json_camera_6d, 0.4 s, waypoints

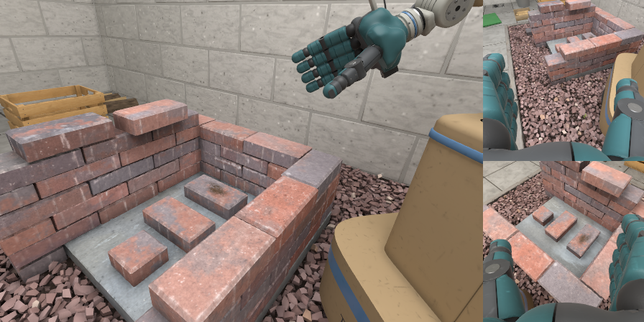R 173 -183 565, -85 48 22, -5 -48 87, 156, tips 0 -96 181, 43 93 184, 14 93 184, -14 93 184, -43 93 184. L 163 171 -105, -51 -8 86, 85 -22 48, 156, tips 0 97 180, 43 -93 183, 14 -93 183, -14 -93 183, -43 -93 183. Camera 581, 4 -88 -47
{"right": {"position": [0.173, -0.183, 0.565], "rotation": [-0.523, -0.734, -0.434, -0.047, -0.484, 0.874], "gripper": 0.156, "thumb": [0.000, -0.096, 0.181], "index": [0.043, 0.093, 0.184], "middle": [0.014, 0.093, 0.184], "ring": [-0.014, 0.093, 0.184], "little": [-0.043, 0.093, 0.184]}, "left": {"position": [0.163, 0.171, -0.105], "rotation": [-0.147, -0.973, -0.179, 0.850, -0.216, 0.480], "gripper": 0.156, "thumb": [0.000, 0.097, 0.180], "index": [0.043, -0.093, 0.183], "middle": [0.014, -0.093, 0.183], "ring": [-0.014, -0.093, 0.183], "little": [-0.043, -0.093, 0.183]}}

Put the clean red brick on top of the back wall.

{"right": {"position": [0.164, -0.178, 0.568], "rotation": [-0.531, -0.733, -0.426, -0.038, -0.482, 0.875], "gripper": 0.156, "thumb": [0.000, -0.093, 0.181], "index": [0.043, 0.090, 0.184], "middle": [0.014, 0.090, 0.184], "ring": [-0.014, 0.090, 0.184], "little": [-0.043, 0.090, 0.184]}, "left": {"position": [0.163, 0.171, -0.105], "rotation": [-0.146, -0.973, -0.178, 0.849, -0.216, 0.482], "gripper": 0.156, "thumb": [0.000, 0.097, 0.180], "index": [0.043, -0.093, 0.183], "middle": [0.014, -0.093, 0.183], "ring": [-0.014, -0.093, 0.183], "little": [-0.043, -0.093, 0.183]}}
